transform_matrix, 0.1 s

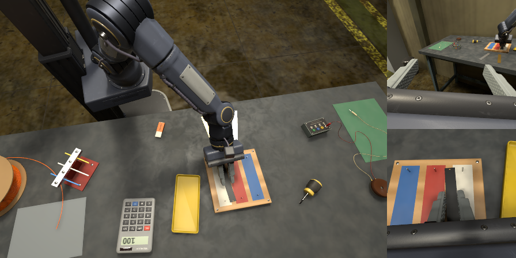R 275 -707 881, -7 -69 -72, -99 10 0, 19. L 392 37 1106, 40 -91 -7, -90 -38 -20, 110. Camera 138 -781 1494, 14 41 -90, 94 -34 -1
right matrix: -0.073 -0.995 -0.071 0.275 -0.713 0.102 -0.694 -0.707 0.697 0.000 -0.717 0.881; gripper: 0.019
left matrix: -0.153 -0.904 0.399 0.392 -0.143 -0.379 -0.914 0.037 0.978 -0.197 -0.071 1.106; gripper: 0.110

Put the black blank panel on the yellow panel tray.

right matrix: -0.073 -0.995 -0.072 0.275 -0.714 0.102 -0.692 -0.707 0.696 0.001 -0.718 0.879; gripper: 0.000
left matrix: -0.154 -0.904 0.399 0.392 -0.142 -0.379 -0.914 0.036 0.978 -0.198 -0.070 1.106
